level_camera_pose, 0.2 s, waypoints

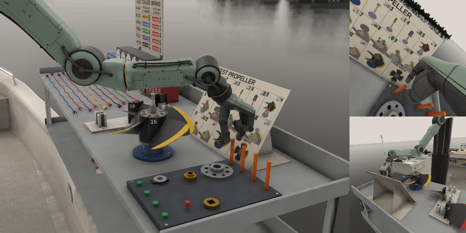R 196 463 1136, 0 100 0, 90 0 45, 12, tips 19 34 149, 20 78 150, 8 52 90, -13 48 80. Base. Camera 1466, 0 33 94, 100 -1 0
R549616534500600500590500545012t500500500i500500500m500500500r500500500 B500500500

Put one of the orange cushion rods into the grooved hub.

R549618534500600500590500545012
